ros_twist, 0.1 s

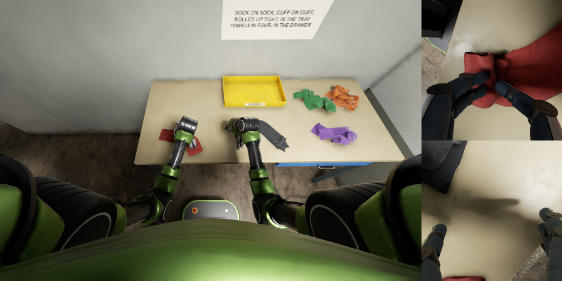R 523 -131 877, 0 0 -100, -86 -51 0, 126, tips 0 -75 145, 12 74 147, -12 74 147. L 484 111 856, -20 -9 -98, 88 42 -22, 11, tips 0 13 143, 12 -15 145, -12 -14 145. Base. Head 0 63. Camera 96 0 1674, 45 0 -89, 0 -100 0

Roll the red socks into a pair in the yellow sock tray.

right_twist: {linear: {x: 0.000, y: 0.000, z: 0.000}, angular: {x: 0.00, y: 0.00, z: 0.00}}
right_gripper: {position: 0.126}
right_thumb: {thumb_x: 0.000, thumb_y: 0.000, thumb_z: 0.000}
right_index: {index_x: 0.000, index_y: 0.000, index_z: 0.000}
right_middle: {middle_x: 0.000, middle_y: 0.000, middle_z: 0.000}
left_twist: {linear: {x: 0.002, y: -0.007, z: 0.007}, angular: {x: 0.02, y: -0.13, z: -0.01}}
left_gripper: {position: 0.014}
left_thumb: {thumb_x: 0.000, thumb_y: 0.017, thumb_z: 0.015}
left_index: {index_x: 0.000, index_y: 0.000, index_z: 0.000}
left_middle: {middle_x: 0.000, middle_y: 0.000, middle_z: 0.000}
cmd_vel: {linear: {x: 0.000, y: 0.000}, angular: {z: 0.00}}
head: {pan: 0.00, tilt: 0.00}
